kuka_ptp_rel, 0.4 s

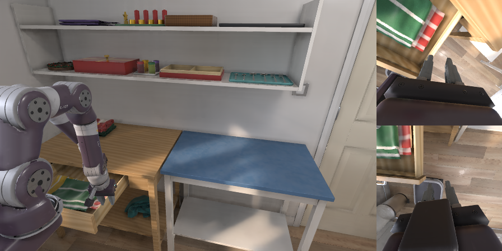R joints -4 21 65 94 -14 -15 2, 366 -154 865, 23 8 -97, 27 -96 -1, 31. L joints -29 52 28 72 -7 16 -117, 492 -44 878, 19 -7 -98, 44 -89 15, 31. Torso joints 806. Base. Camera -208 -639 1537, 88 21 -42, 23 -97 1

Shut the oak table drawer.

R: PTP_REL {A1 -0.07, A2 -0.01, A3 0.01, A4 -0.02, A5 0.10, A6 0.03, A7 -0.03}
L: PTP_REL {A1 5.56, A2 -7.62, A3 6.38, A4 10.50, A5 6.61, A6 -11.83, A7 -0.38}
